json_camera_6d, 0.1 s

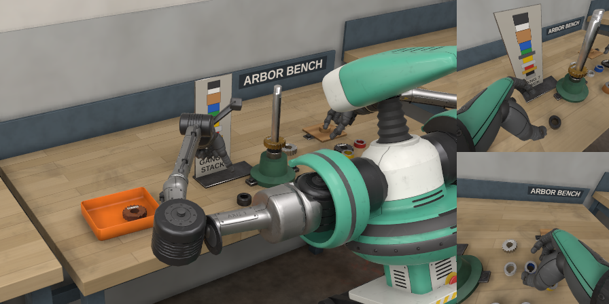R 286 -63 1962, -52 79 33, -19 -49 85, 27, tips 15 17 124, 15 74 125, 6 44 73, -10 40 65, -21 39 59. L -11 18 1721, 44 68 58, 37 45 -81, 68, tips 15 -5 124, 24 -88 125, 6 -89 125, -10 -40 66, -22 -39 60. Base. Camera 957, 2 -88 -47
{"right": {"position": [0.286, -0.063, 1.962], "rotation": [-0.832, -0.377, -0.407, -0.195, -0.489, 0.850], "gripper": 0.027, "thumb": [0.015, 0.017, 0.124], "index": [0.015, 0.074, 0.125], "middle": [0.006, 0.044, 0.073], "ring": [-0.010, 0.040, 0.065], "little": [-0.021, 0.039, 0.059]}, "left": {"position": [-0.011, 0.018, 1.721], "rotation": [0.817, -0.573, 0.057, 0.373, 0.452, -0.810], "gripper": 0.068, "thumb": [0.015, -0.005, 0.124], "index": [0.024, -0.088, 0.125], "middle": [0.006, -0.089, 0.125], "ring": [-0.010, -0.040, 0.066], "little": [-0.022, -0.039, 0.060]}, "base": [0.000, 0.000, 0.000]}

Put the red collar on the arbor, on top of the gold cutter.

{"right": {"position": [0.327, -0.066, 1.999], "rotation": [-0.840, -0.383, -0.383, -0.169, -0.486, 0.857], "gripper": 0.032, "thumb": [0.015, 0.015, 0.125], "index": [0.015, 0.079, 0.125], "middle": [0.006, 0.043, 0.074], "ring": [-0.010, 0.040, 0.067], "little": [-0.021, 0.039, 0.059]}, "left": {"position": [-0.011, 0.018, 1.721], "rotation": [0.818, -0.573, 0.058, 0.373, 0.451, -0.810], "gripper": 0.068, "thumb": [0.015, -0.005, 0.124], "index": [0.024, -0.089, 0.125], "middle": [0.006, -0.089, 0.125], "ring": [-0.010, -0.040, 0.066], "little": [-0.021, -0.039, 0.060]}, "base": [0.000, 0.000, 0.000]}
